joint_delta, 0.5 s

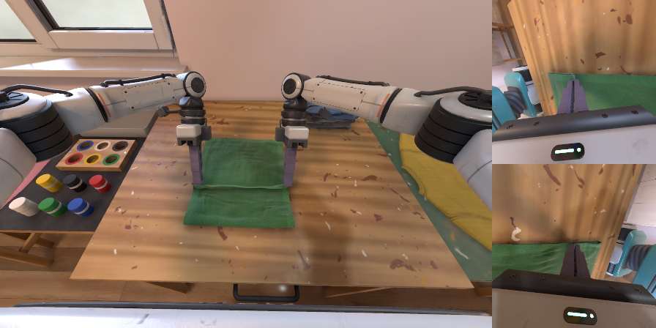R joints 86 16 -100 59 114 -102 -46, 445 -119 861, -53 1 -85, -85 0 53, 3. L joints 85 20 -98 61 111 -104 -49, 446 149 862, -53 0 -85, 85 0 -53, 4. Torso joints 340. Base. Camera 147 1 1304, 63 1 -77, 1 -100 0

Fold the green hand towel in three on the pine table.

R495484482461504506472498 L496470481441503505467503 T501 B500500500
